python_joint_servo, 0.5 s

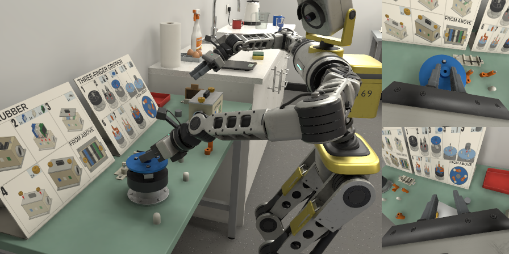R joints 54 88 -53 127 -110 40 26, 471 -286 205, 75 32 -58, 39 -92 -1, 37. L joints 105 71 -122 109 -127 21 42, 549 289 128, 76 -31 -57, -37 -93 0, 23. Torso joints 368. Base. Camera 344 1186 603, 9 -92 -39, -100 -10 1
right.servo_j([0.946, 1.533, -0.919, 2.222, -1.925, 0.702, 0.450])
right.gripper.move(0.037)
left.servo_j([1.831, 1.247, -2.133, 1.904, -2.214, 0.365, 0.738])
left.gripper.move(0.023)
torso.move(0.368)
base.move(0.000, 0.000, 0.000)

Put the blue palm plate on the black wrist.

right.servo_j([0.946, 1.532, -0.919, 2.222, -1.926, 0.703, 0.450])
left.servo_j([1.779, 1.242, -2.112, 1.893, -2.277, 0.348, 0.783])
left.gripper.move(0.000)
